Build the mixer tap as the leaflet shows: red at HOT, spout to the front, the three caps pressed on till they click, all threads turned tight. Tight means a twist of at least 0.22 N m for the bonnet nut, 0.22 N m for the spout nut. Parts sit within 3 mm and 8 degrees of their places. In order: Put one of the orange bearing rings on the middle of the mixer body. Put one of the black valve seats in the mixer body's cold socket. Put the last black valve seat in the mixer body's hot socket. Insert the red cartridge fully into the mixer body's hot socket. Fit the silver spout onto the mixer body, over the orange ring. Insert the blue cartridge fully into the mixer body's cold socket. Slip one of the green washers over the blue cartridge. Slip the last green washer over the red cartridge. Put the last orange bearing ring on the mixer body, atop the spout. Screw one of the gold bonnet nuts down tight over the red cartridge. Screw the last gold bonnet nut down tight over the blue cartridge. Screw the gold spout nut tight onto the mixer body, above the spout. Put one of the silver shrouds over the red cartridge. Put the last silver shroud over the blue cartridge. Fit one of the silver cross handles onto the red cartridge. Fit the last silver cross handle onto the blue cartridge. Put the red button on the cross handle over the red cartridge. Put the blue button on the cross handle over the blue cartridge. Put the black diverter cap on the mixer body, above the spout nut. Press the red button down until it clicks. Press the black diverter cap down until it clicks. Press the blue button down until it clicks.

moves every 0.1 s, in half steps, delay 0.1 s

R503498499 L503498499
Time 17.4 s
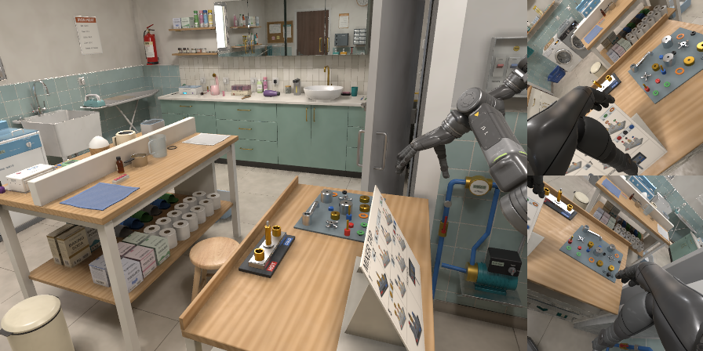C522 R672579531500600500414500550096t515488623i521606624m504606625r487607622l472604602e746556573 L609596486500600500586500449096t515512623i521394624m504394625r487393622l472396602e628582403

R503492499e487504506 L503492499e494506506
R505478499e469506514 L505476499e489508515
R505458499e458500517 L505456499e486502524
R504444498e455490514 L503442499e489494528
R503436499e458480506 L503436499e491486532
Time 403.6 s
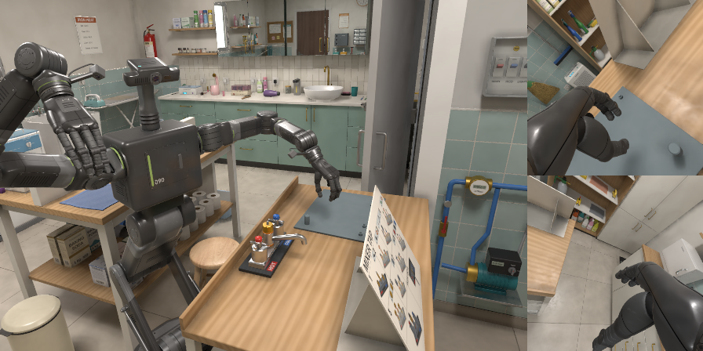C522 R409560425500600500572500431096t515488623i521606624m504606625r487607622l472604602e334565437 L558646558502600494426506567039t515480625i524427625m507426625r490460566l478461560e500595646

L604510564501468498500
L604512564501468498500
L604512564503468499500
L604512564503470499500
L604510564504470498500
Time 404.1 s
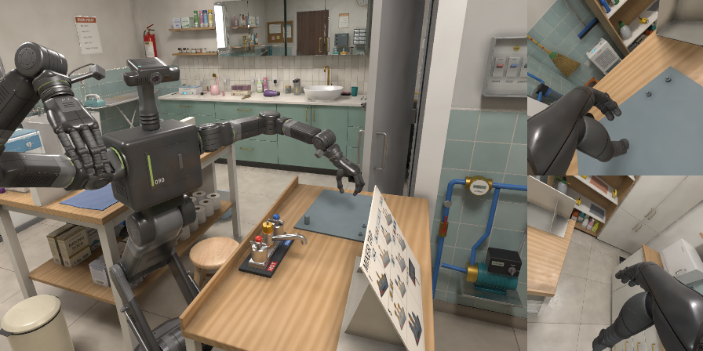C522 R409560425500600500572500431096t515488623i521606624m504606625r487607622l472604602e334565437 L583649574503600496412505546039t515480625i524427625m507426625r490460566l478461560e504595642

Re500500500 L604510564502470497500e530488464
L602510563501470498500
L600508559501470498500
L590510556503472499500
L572508543504478498500
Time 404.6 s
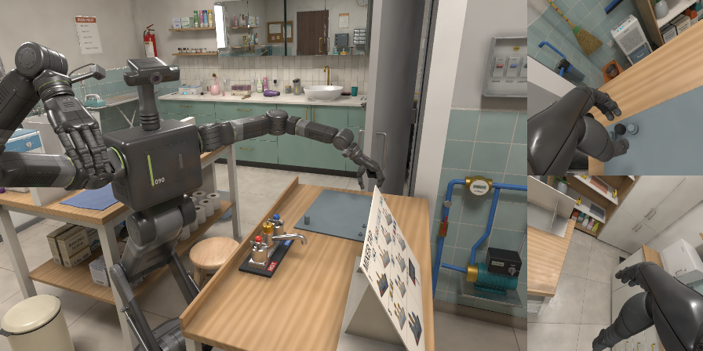C522 R409560425500600500572500431096t515488623i521606624m504606625r487607622l472604602e334565437 L608653590505600498403505522039t515480625i524427625m507426625r490460566l478461560e512592631

L551504531503484499500
L526500515501492498500
hold
hold
hold
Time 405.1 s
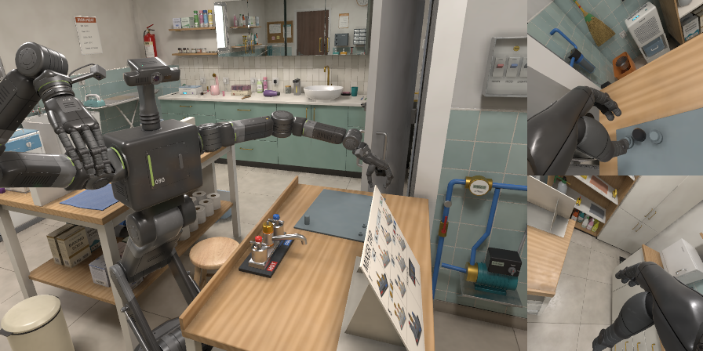C522 R409560425500600500572500431096t515488623i521606624m504606625r487607622l472604602e334565437 L614653593505600499402505517039t515480625i524427625m507426625r490460566l478461560e515593626

hold
hold
L499498497
hold
L498496496
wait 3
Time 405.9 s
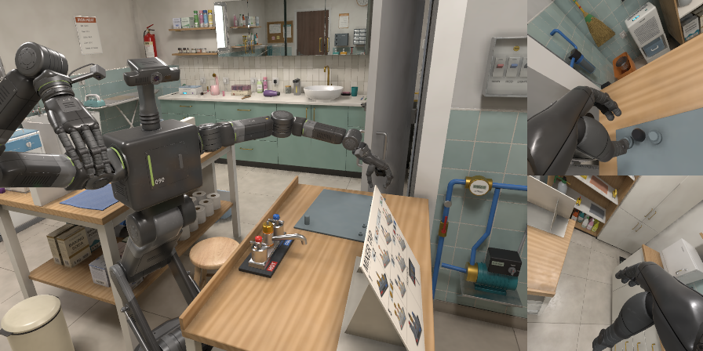C522 R409560425500600500572500431096t515488623i521606624m504606625r487607622l472604602e334565437 L613653593505600499402505517039t515480625i524427625m507426625r490460566l478461560e515593626

L498510499
L499526497
L499546495
L500556493
L499558495e507512483
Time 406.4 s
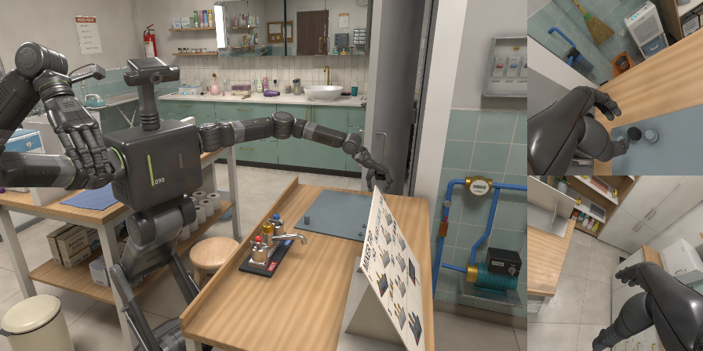C522 R409560425500600500572500431096t515488623i521606624m504606625r487607622l472604602e334565437 L613660592505600499402505517039t515480625i524427625m507426625r490460566l478461560e516595624

L498552496e510510483
L498540499500500500500
L498528499
L498512499
hold
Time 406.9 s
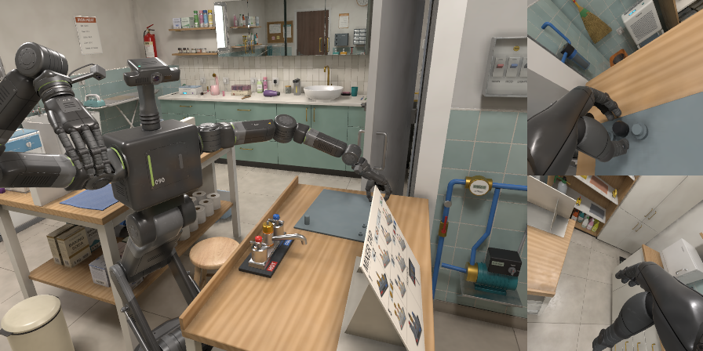C522 R409560425500600500572500431096t515488623i521606624m504606625r487607622l472604602e334565437 L613670592505600499402505517039t515480625i524427625m507426625r490460566l478461560e517597621

hold
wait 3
Lt500494500i500505500m500505500
hold
Lt500494500i500505500m500505500
Lt500495500i500505500m500505500
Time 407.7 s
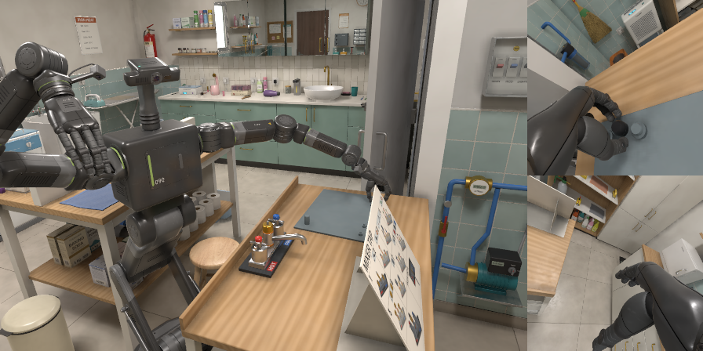C522 R409560425500600500572500431096t515488623i521606624m504606625r487607622l472604602e334565437 L613670592505600499402505517029t515475625i524431625m507430625r490460566l478461560e517597621

Lt500495500i500505500m500505500
Lt500495500i500505500m500505500
Lt500500499m500505500
Lt500495498i500502499m500501499
Lt501487496i499505498m499503498r500500498l501499498
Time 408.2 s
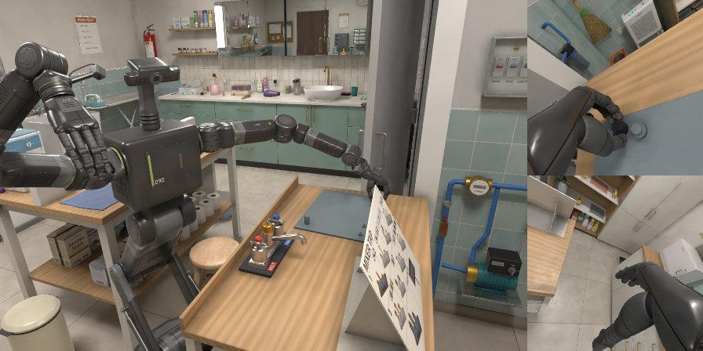C522 R409560425500600500572500431096t515488623i521606624m504606625r487607622l472604602e334565437 L613670592505600499402505517021t515472625i524436626m507436626r490460566l478461560e517597621

Lt502480494i499507497m499505497r500500497
L498490499i499508498m499507497r500500497l501499497
L498474499500502500500m500508497r500500497
L487458490500508500500t502484495r500500497l500500498
L466450478500514500500i498509497r500500497l500500498
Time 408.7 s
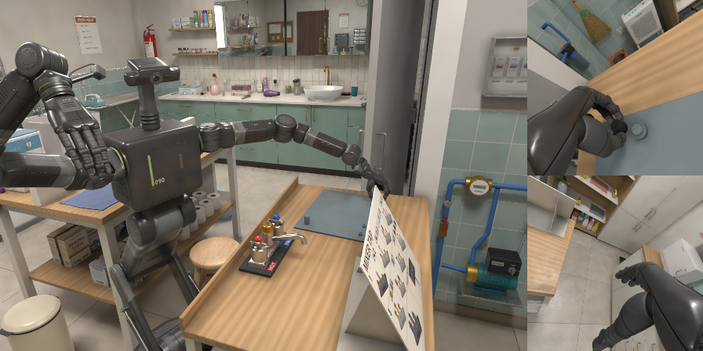C522 R409560425500600500572500431096t515488623i521606624m504606625r487607622l472604602e334565437 L613667592505600499402505518018t515469624i524436625m506435625r490460562l479460556e517596623

L441452457500520500500r500500497l500500498
L422462444500522500500
L407472433500524500500r500499497l500499498
L402476430500524500500
L403476428499524502500
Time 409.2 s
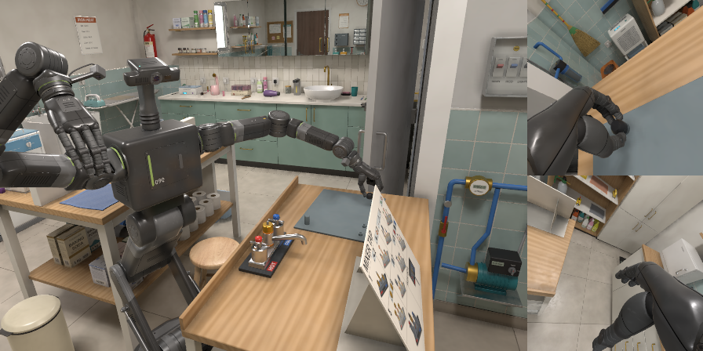C522 R409560425500600500572500431096t515488623i521606624m504606625r487607622l472604602e334565437 L598659581506600499406506534018t515469624i524436625m506436625r490459558l478460553e509594635

L403476428499524502500r500499499l500499498
L403478428499524502500
L404478429500524500500
L403478428499524502500r499499499
L403478428501524503500
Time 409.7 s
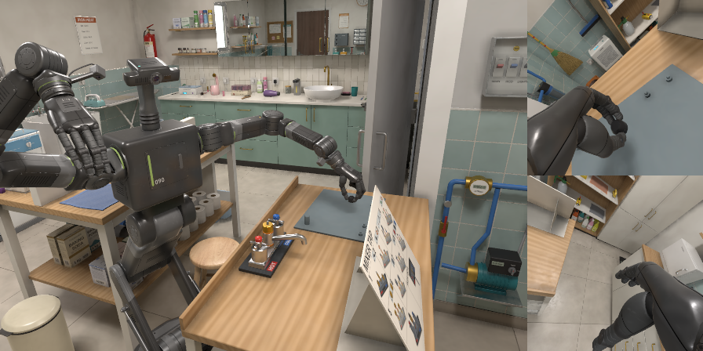C522 R409560425500600500572500431096t515488623i521606624m504606625r487607622l472604602e334565437 L575653564506600497414506551018t515469624i524436625m506436625r490458556l478458551e505594641

L402478430501524503500
L404476429500526500500
L404476429500524500500
L404478429500524500500
Re500500500 L404478429499524502500e517486478
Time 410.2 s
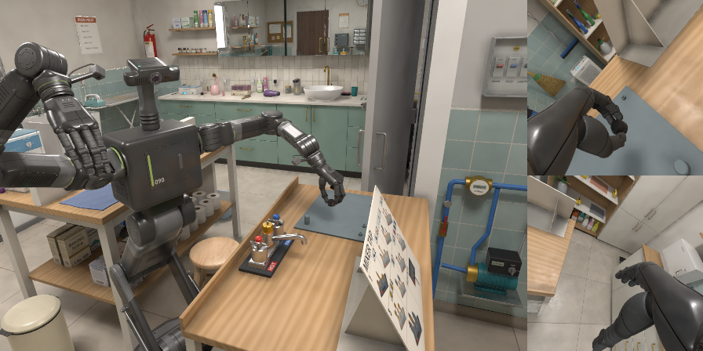C522 R409560425500600500572500431096t515488623i521606624m504606625r487607622l472604602e334565437 L552648547505600497426506567018t515469624i524436625m506436625r490458556l478458551e506594639

L404478429499524502500e521482471
L406476430500524500500e525480464
L405478432502524501500e529482457
L403478431501524503500e531482449
L404478429499524502500e533480443
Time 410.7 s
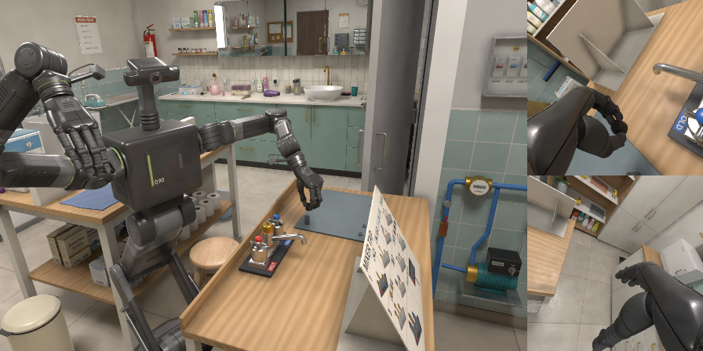C522 R409560425500600500572500431096t515488623i521606624m504606625r487607622l472604602e334565437 L527643529504600496442505581018t515469624i524436625m506436625r490458556l478458551e512590630

L404478429500524500500e534474436
L406476430500524500500e533468427
L407478433500524500500
L410478435499524502500
L425488446500520500500
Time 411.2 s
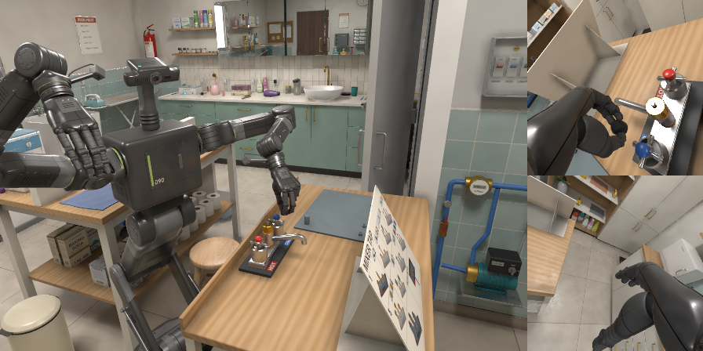C522 R409560425500600500572500431096t515488623i521606624m504606625r487607622l472604602e334565437 L507638515503600496458505590018t515469624i524436625m506436625r490458556l478458551e520583612

L447500463500514500500
L470508480500510500500
L486506492
L497502498499502502500
hold
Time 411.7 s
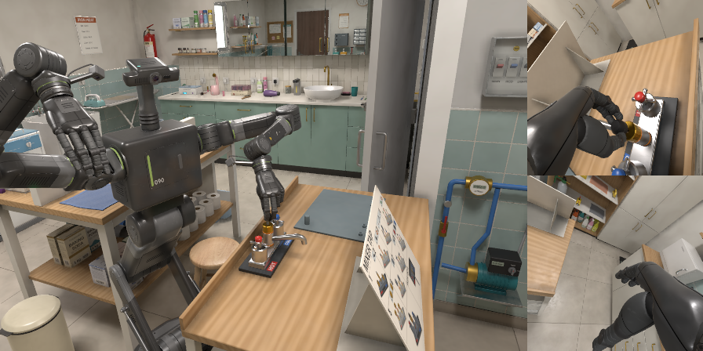C522 R409560424500600500572500431096t515488623i521606624m504606625r487607622l472604602e334565437 L498638508503600496466505594018t515469624i524436625m506436625r490458556l478458551e522582604

hold
hold
hold
L502498504
hold
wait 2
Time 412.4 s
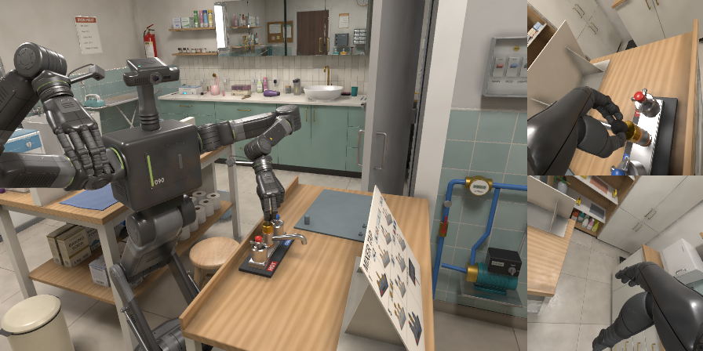C522 R409560425500600500572500431096t515488623i521606624m504606625r487607622l472604602e334565437 L498638508502600495466505594018t515469624i524436625m506436625r490458556l478458551e522582605

L499502502497500501500
L499506502
L497510501497500501500
L497510501497500501500
L499512502
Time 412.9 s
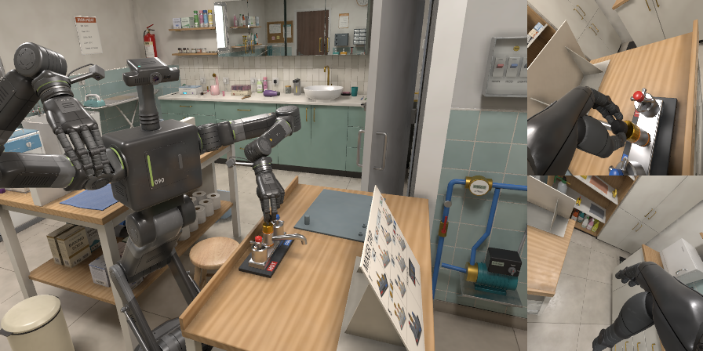C522 R409560425500600500572500431096t515488623i521606624m504606625r487607622l472604602e334565437 L497640508502600494466506594018t515469624i524436625m506436625r490458556l478458551e522584605

L502512501
hold
Lt501485496r500499500
hold
hold
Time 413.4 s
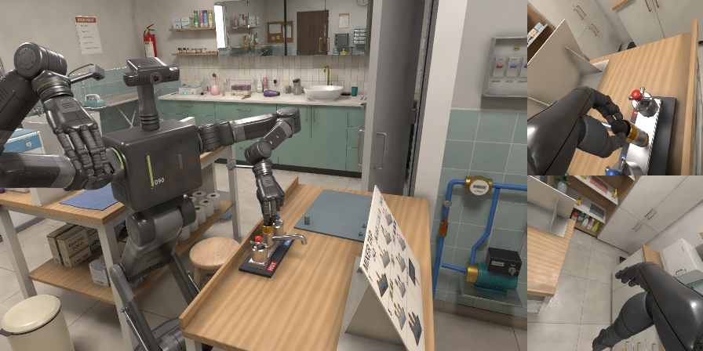C522 R409560424500600500572500431096t515488623i521606624m504606625r487607622l472604602e334565437 L498642508501600493466507594019t515469624i524436625m506436625r490457556l478458551e522585606

Lt501492498i499505499m500504499
Lt500500499i500500501m500501500r500501500
L499498502t500501500i500499500m500499500
Lt500501500i500499500m500498500
Lt500502500i500498499m500498500
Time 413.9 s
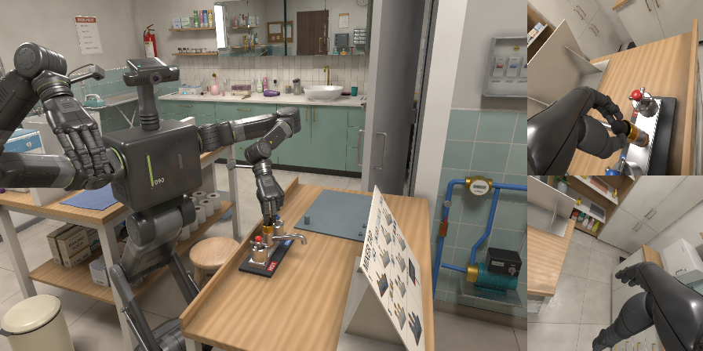C522 R409560424500600500572500431096t515488623i521606624m504606625r487607622l472604602e334565437 L497642508501600493466507594022t515471624i524434626m506434625r490458556l478458551e522585606

L502496501t500502500i500497500m500497500
L502486501t500507500i500492500m500493500r500500503l500501503
L500474500t500507500i500494500r500501504
L499462495504496500500m500496500r500503505l501502506e499472486
L498456487511492501500r500501506e502462469
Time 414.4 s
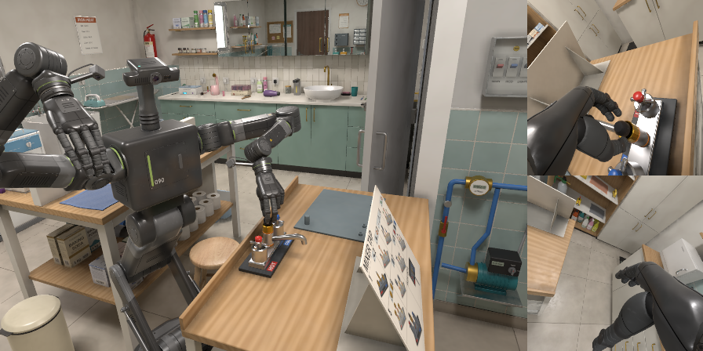C522 R409560425500600500572500431096t515488623i521606624m504606625r487607622l472604602e334565437 L497638508501600494466506594037t514479624i524427625m506427625r490459560l478460554e522583605

L499466478512492502500l500500503e502464455
L495482476508494502500r500499503l500500502e501478454
L497494482504496500500r500500502l500500502
hold
hold
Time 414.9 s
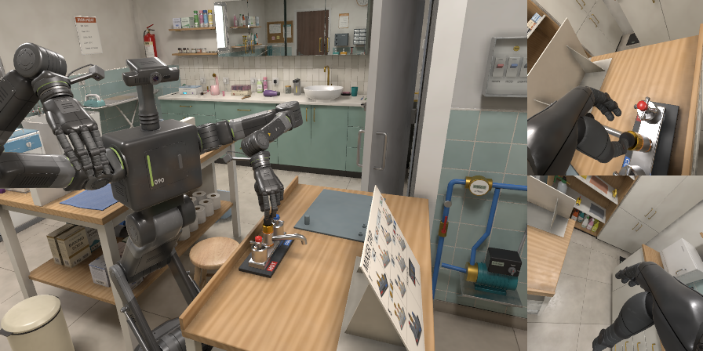C522 R409560424500600500572500431096t515488623i521606624m504606625r487607622l472604602e334565437 L497633503501600501461500592038t514479624i524427625m506427625r490460565l478461559e522577597

hold
hold
Lt505499501i500496500m500499500
Lt529485498i501480500m500487503r500501507l501500501
Lt549464486i502458493m500465502r499494532l500500517
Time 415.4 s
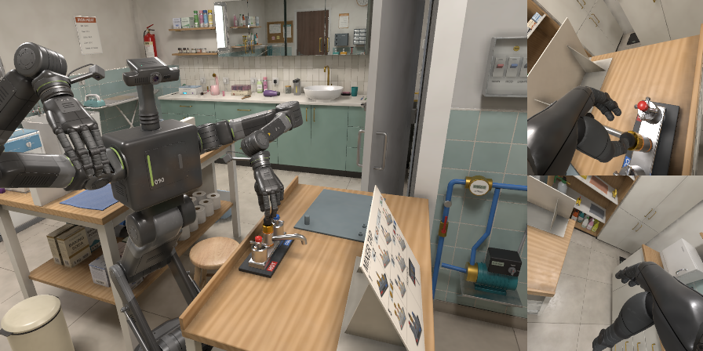C522 R409560424500600500572500431096t515488623i521606624m504606625r487607622l472604602e334565437 L497633504501600500461500592040t524477625i524420626m506423626r490460567l478461559e522577597

Lt547445468i502442478m499442492r494454553l493478541
Lt520437456i501457478m498437475r493401528l482436537
Lt494449462i500476482r494409503l478419507
Li500492492l485444488
Lt492491494i499500501m500496497r500487490
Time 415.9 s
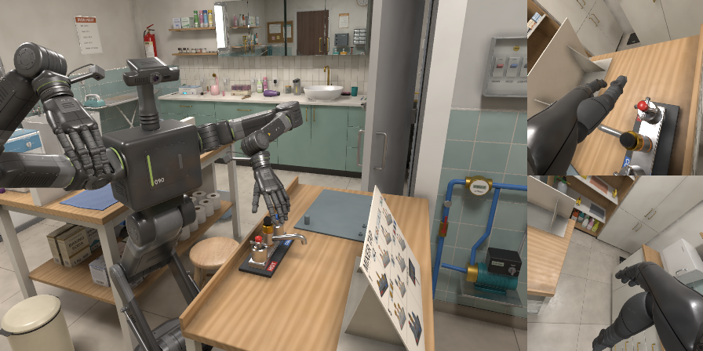C522 R409560424500600500572500431096t515488623i521606624m504606625r487607622l472604602e334565437 L497633503501600500461500592029t562400575i526361602m504350605r483364606l458385593e522577597

Lt497506506i494523518m499516512r500506504l500498498
Lt494521513i491556527m499570519r502544516l503517510
Lt483535512i492578519m501600487r505586497l513559510
Lt471544502i497566505m503582459r506585460l519575479
Lt471537496i501539497m503538456r505550447l514556459
